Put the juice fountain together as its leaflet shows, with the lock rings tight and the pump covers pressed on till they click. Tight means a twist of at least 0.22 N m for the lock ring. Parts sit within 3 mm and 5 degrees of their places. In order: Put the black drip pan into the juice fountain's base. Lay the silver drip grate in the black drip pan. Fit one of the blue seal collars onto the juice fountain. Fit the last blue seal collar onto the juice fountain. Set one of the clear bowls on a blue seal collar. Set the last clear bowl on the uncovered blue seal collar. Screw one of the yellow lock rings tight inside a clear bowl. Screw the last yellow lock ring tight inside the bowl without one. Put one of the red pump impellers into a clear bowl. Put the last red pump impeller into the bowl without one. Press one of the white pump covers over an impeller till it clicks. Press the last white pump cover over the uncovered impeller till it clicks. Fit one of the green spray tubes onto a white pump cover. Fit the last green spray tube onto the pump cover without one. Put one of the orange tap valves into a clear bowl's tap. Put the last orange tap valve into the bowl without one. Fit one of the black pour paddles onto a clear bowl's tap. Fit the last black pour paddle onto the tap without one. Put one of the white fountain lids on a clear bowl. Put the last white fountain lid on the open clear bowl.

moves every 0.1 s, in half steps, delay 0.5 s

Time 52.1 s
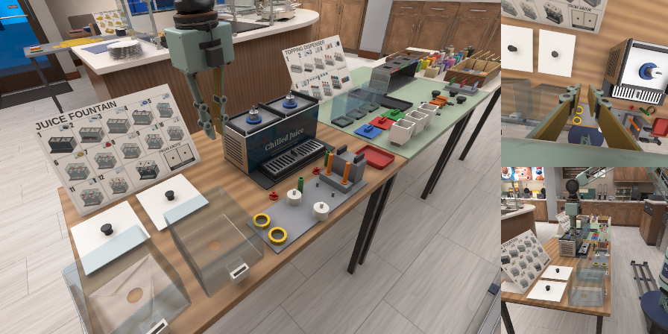C538 R470581396500600501576499565020e553450326

R447516411
R447516411499498501500
R448514409
R448514409497498503500
R450516411497496503500
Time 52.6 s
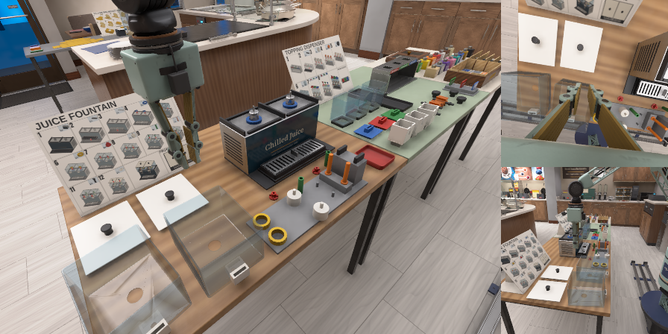C538 R456586371500600501575499566020e546449314

R450516411
R448516409499498501500
R447516411
R447514411499498501500
R450514411
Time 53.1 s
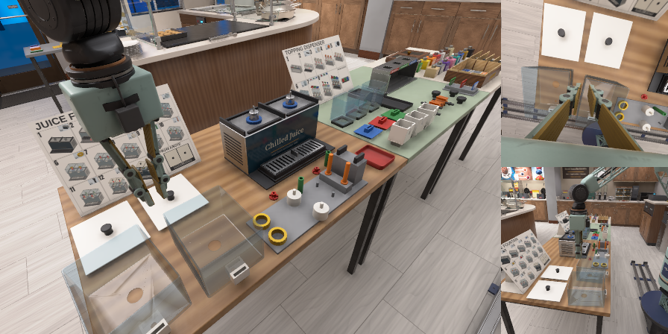C538 R441590346501600501574499568020e537451302

R451516412497498503500
R455520422497496503500
R463522437
R477522462
R490516482
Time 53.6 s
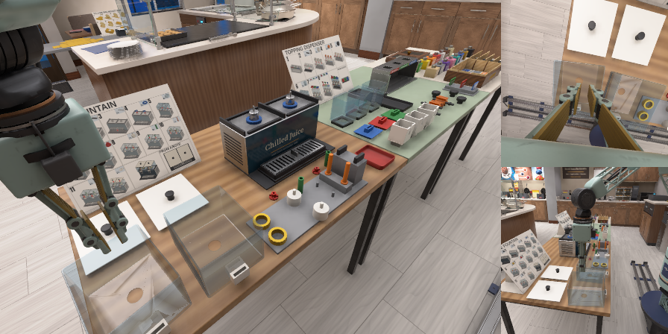C538 R427594321501600501572499569020e527455290

R496506496
R500502500
hold
hold
R500508500
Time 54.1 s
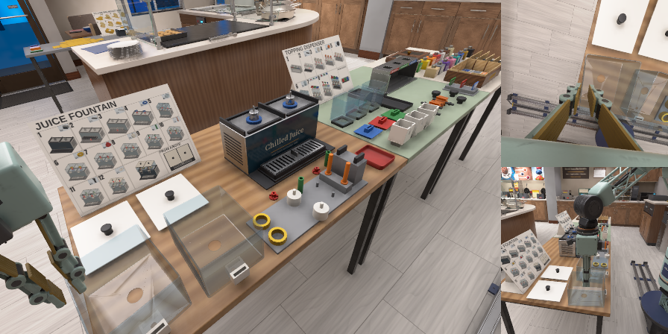C538 R417599303501600501571499570020e519461280

R500520500
R501534499
R501544499
R500546497
R499542499
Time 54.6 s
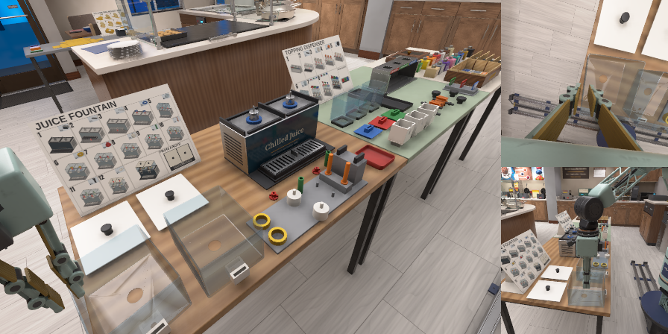C538 R416600302500600500571500570020e519461280

R500528500
R501516501
hold
R500502500
hold
